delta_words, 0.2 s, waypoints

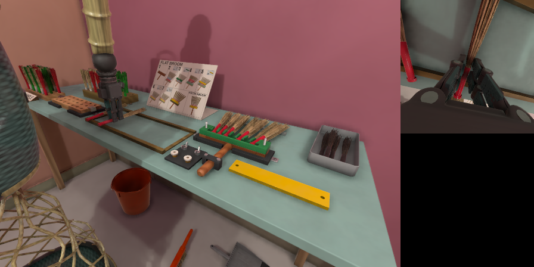R -371 311 775, 1 100 0, 84 0 -55, 16. Base. Camera 355, 1 45 89, 100 -2 0

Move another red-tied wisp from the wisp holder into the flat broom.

R right 10 up 27 near 3 tipaway 0 close 2 B500500500
